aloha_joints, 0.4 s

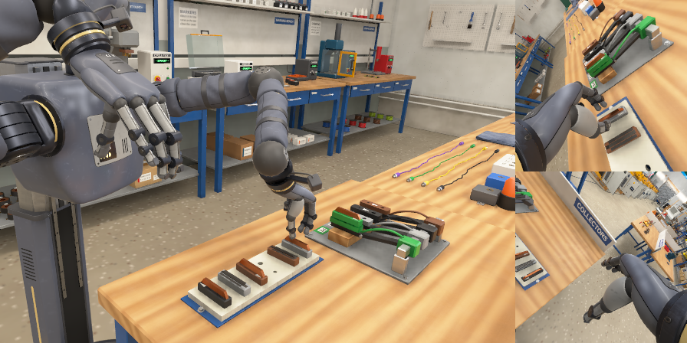R joints 121 70 -77 118 -88 98 -133, 437 -303 1224, 0 0 -100, 100 0 0, 96, tips 15 -12 123, 21 106 124, 4 106 125, -13 107 122, -28 104 102. L joints 105 14 -116 89 82 -97 142, 559 113 951, 0 0 -100, -35 -94 0, 26, tips 15 -26 124, 24 -67 126, 6 -68 125, -10 -40 66, -21 -39 59. Torso joints 681. Base. Camera 765 -707 1392, -34 88 -34, 92 38 6
[1.828, 0.240, -2.025, 1.558, 1.432, -1.694, 2.476, 0.27, 0.015, -0.026, 0.124, 0.024, -0.067, 0.126, 0.006, -0.068, 0.125, -0.010, -0.040, 0.066, -0.021, -0.039, 0.059, 2.111, 1.229, -1.340, 2.052, -1.542, 1.703, -2.320, 1.00, 0.015, -0.012, 0.123, 0.021, 0.106, 0.124, 0.004, 0.106, 0.125, -0.013, 0.107, 0.122, -0.028, 0.104, 0.102, 0.681, 0.000, 0.000, 0.000]

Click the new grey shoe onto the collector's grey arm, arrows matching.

[1.781, 0.225, -2.063, 1.544, 1.402, -1.648, 2.503, 0.27, 0.015, -0.026, 0.125, 0.024, -0.068, 0.125, 0.007, -0.068, 0.125, -0.010, -0.040, 0.066, -0.021, -0.039, 0.059, 2.111, 1.229, -1.340, 2.054, -1.541, 1.704, -2.319, 1.00, 0.015, -0.012, 0.123, 0.021, 0.106, 0.124, 0.004, 0.106, 0.125, -0.013, 0.107, 0.122, -0.028, 0.104, 0.102, 0.681, 0.000, 0.000, 0.000]
